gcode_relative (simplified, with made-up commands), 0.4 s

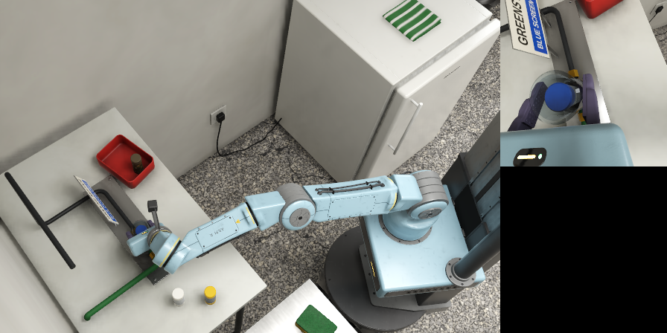R 831 -6 108, 33 -70 -63, -90 -43 1, 53. Base. Camera 707 643 1583, -11 -48 -87, -99 13 5

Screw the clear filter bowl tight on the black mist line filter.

G91 G1 X0.2 Y-4.0 Z0.1 A-0.3 B0.1 C6.3 S67.3
